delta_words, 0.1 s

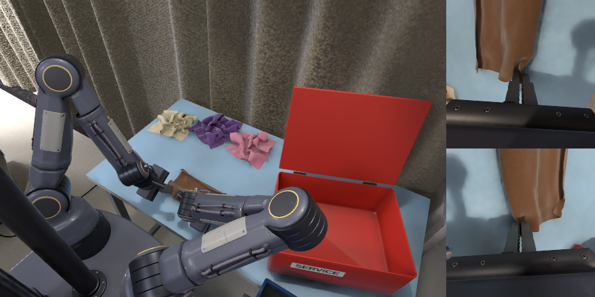R -27 842 496, 24 89 38, 48 -45 76, 3. L -210 842 612, 24 90 38, -48 45 -76, 4. Base. Camera 868, 0 72 70, 100 0 0

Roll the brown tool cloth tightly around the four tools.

R left 4 down 1 near 6 tipnear 2 tipleft 1 close 1 L left 3 down 1 near 6 tipnear 2 tipleft 1 close 2 B500500500
